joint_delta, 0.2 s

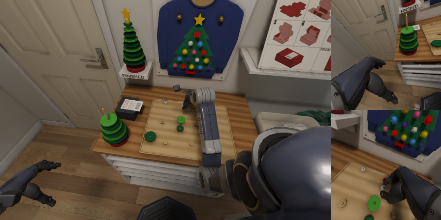R joints 19 18 -4 105 0 -82 27, 519 -308 111, 17 22 -96, 80 -60 1, 7, tips 15 30 124, 15 61 126, 7 44 66, -10 40 59, -21 40 53. L joints -63 -45 89 134 61 -81 14, 332 271 167, 0 -26 -97, -100 0 0, 96, tips 15 12 123, 21 -106 124, 4 -106 125, -13 -107 122, -28 -104 102. Torso joints 619. Base. Head -22 50. Camera 104 -29 656, 60 -24 -77, -37 -93 0

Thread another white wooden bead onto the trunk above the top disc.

R468531480531517436494493t500507499i501494498m500500499r500500500l500501499
